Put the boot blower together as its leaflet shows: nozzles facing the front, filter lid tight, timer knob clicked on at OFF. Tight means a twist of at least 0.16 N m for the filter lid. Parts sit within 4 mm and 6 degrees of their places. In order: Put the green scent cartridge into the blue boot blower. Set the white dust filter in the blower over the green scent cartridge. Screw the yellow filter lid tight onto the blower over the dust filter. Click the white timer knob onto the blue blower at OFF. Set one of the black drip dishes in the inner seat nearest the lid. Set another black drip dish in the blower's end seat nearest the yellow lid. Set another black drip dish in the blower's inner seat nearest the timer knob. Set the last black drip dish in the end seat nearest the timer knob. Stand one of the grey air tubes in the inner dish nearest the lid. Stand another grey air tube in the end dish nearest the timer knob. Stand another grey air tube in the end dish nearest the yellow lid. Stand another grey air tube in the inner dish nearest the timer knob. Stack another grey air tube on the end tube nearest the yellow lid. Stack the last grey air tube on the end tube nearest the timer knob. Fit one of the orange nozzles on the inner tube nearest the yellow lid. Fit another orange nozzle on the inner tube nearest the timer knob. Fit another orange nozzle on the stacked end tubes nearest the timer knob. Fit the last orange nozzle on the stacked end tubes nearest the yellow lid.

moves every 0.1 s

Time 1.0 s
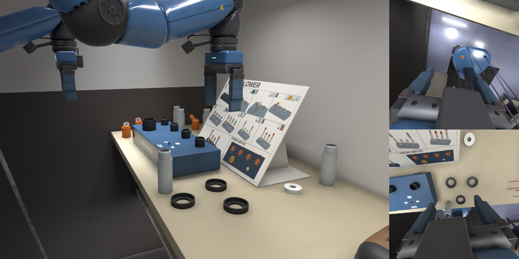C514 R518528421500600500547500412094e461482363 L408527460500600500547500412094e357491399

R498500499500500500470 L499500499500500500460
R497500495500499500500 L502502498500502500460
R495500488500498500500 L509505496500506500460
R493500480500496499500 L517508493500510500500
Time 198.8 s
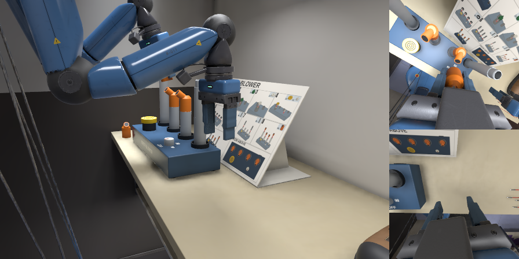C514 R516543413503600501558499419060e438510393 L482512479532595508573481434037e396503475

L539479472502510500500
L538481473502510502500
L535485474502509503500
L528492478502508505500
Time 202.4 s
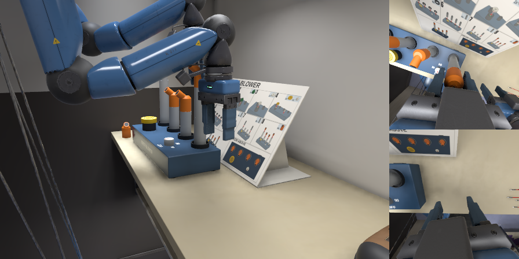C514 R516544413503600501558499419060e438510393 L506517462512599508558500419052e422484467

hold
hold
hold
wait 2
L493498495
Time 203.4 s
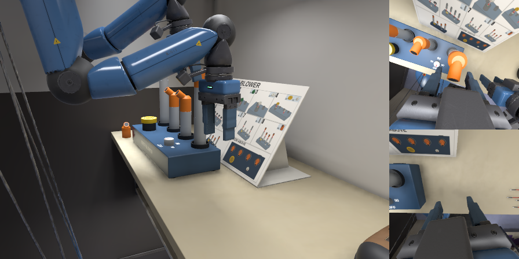C514 R516544413503600501558499419060e438510393 L497513455521598506558493419058e415491465

L465492485497498489500
L465497496497495490500
L467503508497492493500
L470511523498489497500
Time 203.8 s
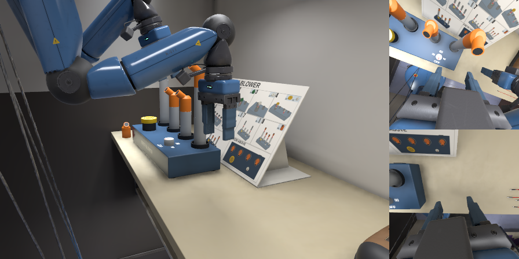C514 R515544413503600501558499419060e438510393 L482513455533594504563481425058e398501466

L472517534499487501500
L473520541500485503500
L473521545501484503500
L473522546502484504500
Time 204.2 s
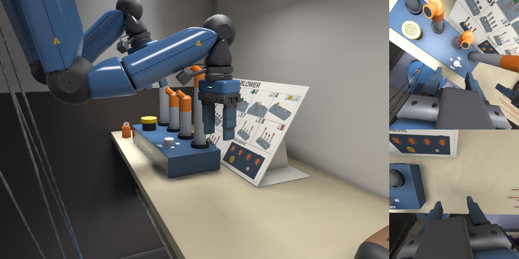C514 R516544413503600501558499419060e438510393 L472520472529595510578483439058e386507473

L473522545502484505500
L472522545502483506500
L472522545503483506500
L472521545503484506500
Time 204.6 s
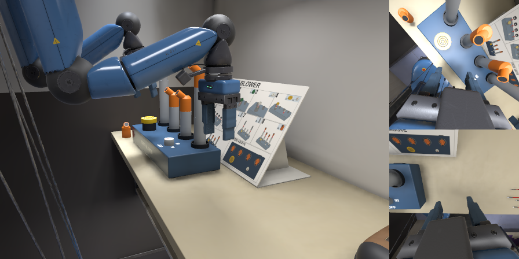C514 R516544413503600501558499419060e438510393 L460530492517597519592492461058e377509477

L472521546502484507500
L472521545502483508500
L472521545502483508500
L472521545503484505500
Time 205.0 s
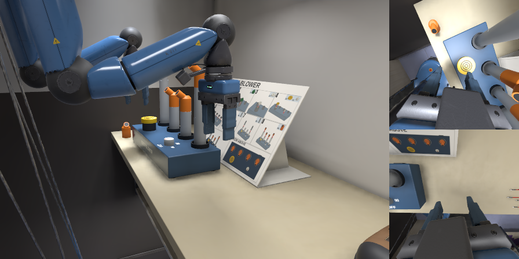C514 R516544413503600501558499419060e438510393 L447540515499597524599504488058e373510480

L473521545504484502500
L474521545504484500500
L474521544505485498500
L475522543505486498500
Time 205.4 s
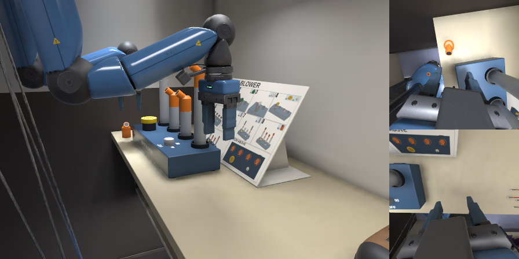C514 R516544413503600501558499419060e438510393 L435550535493596528599504512058e368510481

L477523541505486498500
L481524535504488498500
L485523528504491499500
L489520520503494499500
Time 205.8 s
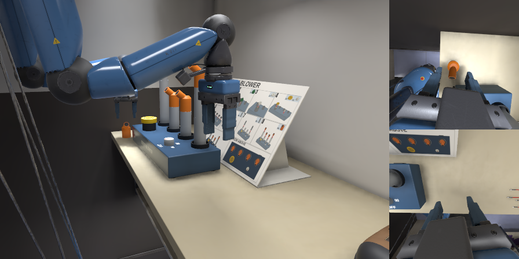C514 R516544413503600501558499419060e438510393 L427560550490594532596501529058e367510482

L493516513502496499500
L496512506
L499508501
hold
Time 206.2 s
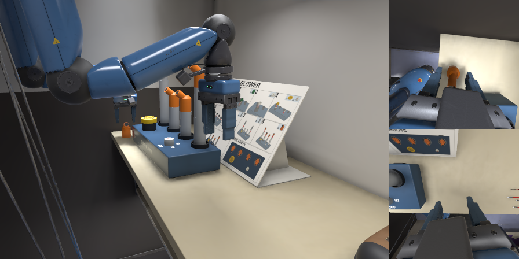C514 R516544413503600501558499419060e438510393 L426565552489594532595500531058e367510483

hold
hold
L499505499
L499511499
L499516500
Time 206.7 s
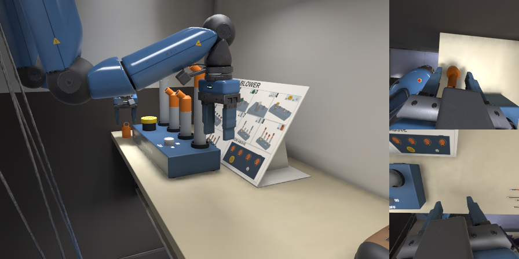C514 R516544413503600501558499419060e438510393 L426567552489594533595500531058e367510483

L499520500
L499522500
L499521500
L499517500
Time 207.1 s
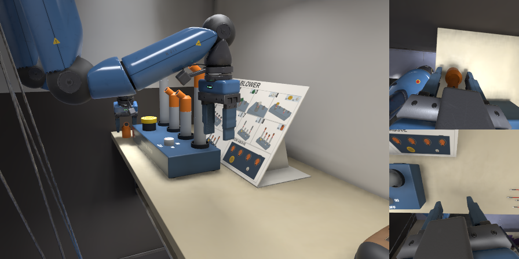C514 R516544413503600501558499419060e438510393 L426576552489594533595500531058e368510483

L499513499500499500474
L499507499
L499503499
hold
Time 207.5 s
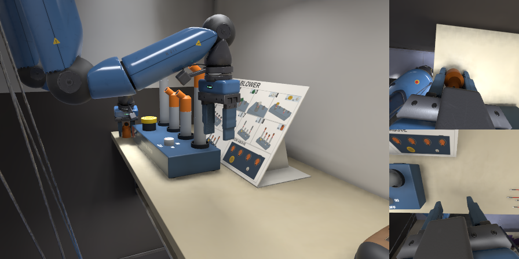C514 R516544413503600501558499419060e438510393 L426580553489594533595500532038e369510484

hold
hold
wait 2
L502494497499504500500
L504486494498508500500
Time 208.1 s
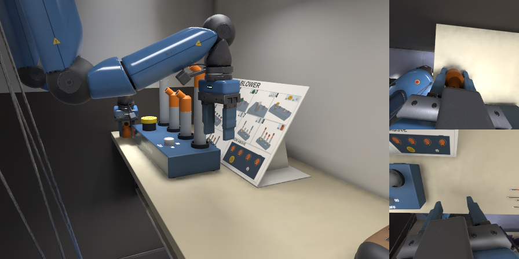C514 R516544413503600501558499419060e438510393 L427579552490594532596500529038e368510484

L507477492498512500500
L509470490497516500500
L512462487497521499500
L514456485497524499500
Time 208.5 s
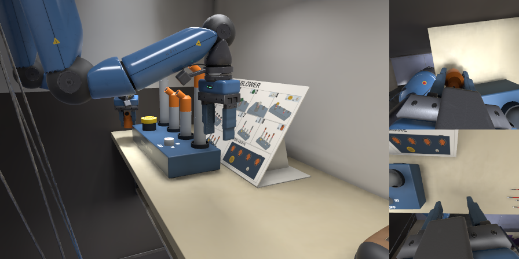C514 R516544413503600501558499419060e438510393 L431566548498595530600500505038e366511481

L514453484497525500500
L515452484498526500500
L516453485499526499500
L516453485499525498500
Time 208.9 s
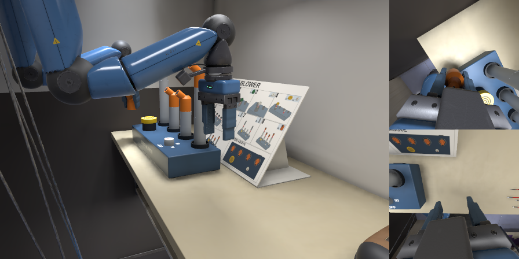C514 R516544413503600501558499419060e438510393 L438544541510596526594499466038e367510482

L515453484500525498500
L515453484501526498500
L515453485503526497500
L516453485505525495500
